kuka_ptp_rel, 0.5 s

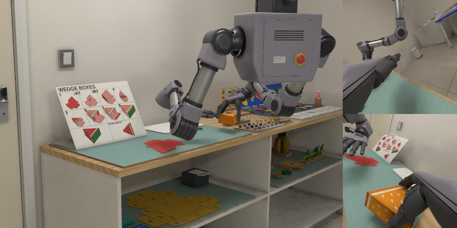R joints 28 -7 88 42 -97 -41, 542 -63 891, -17 30 -94, 49 85 19, 90, tips 15 -6 125, 26 105 125, 5 93 125, -15 93 122, -37 92 108. L joints -2 22 122 80 -95 -61, 354 167 877, 0 -34 -94, 1 94 -34, 29, tips 56 -104 74, 30 -143 97, 5 -153 102, -20 -145 98, -44 -122 85. Torso joints 453. Base. Camera -1569 935 1297, 94 -31 -17, -31 -95 0

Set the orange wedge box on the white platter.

R: PTP_REL {A1 -1.30, A2 -0.85, A3 2.52, A4 -0.84, A5 -0.88, A6 0.65}
R: GRIP(75.6)
L: PTP_REL {A1 -0.16, A2 0.32, A3 0.05, A4 0.23, A5 0.21, A6 -0.03}
